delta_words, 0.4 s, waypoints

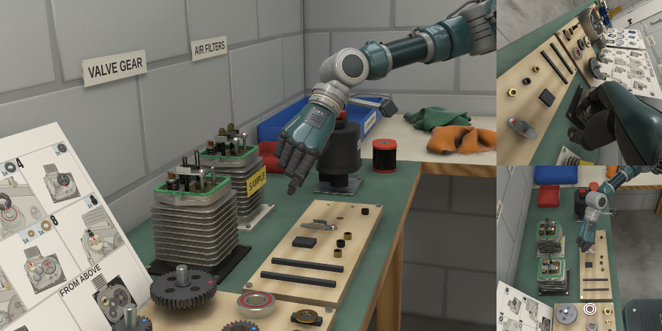R 70 311 950, -36 92 13, -37 -1 -93, 13, tips 15 27 124, 15 67 126, 6 43 74, -10 41 66, -22 39 59. Base. Camera 1240, -1 28 96, 100 5 0

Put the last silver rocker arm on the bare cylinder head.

R right 42 down 46 away 21 tipaway 0t500500500i500500500m500500500r500500500l500500500
